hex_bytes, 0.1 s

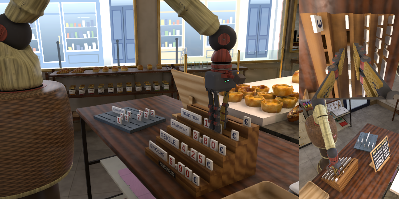R 224 303 817, 1 100 1, -88 1 -48, 21. Base. Camera 473, -1 25 97, 100 2 0

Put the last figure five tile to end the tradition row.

7FD7F57D0800800800D74800800800
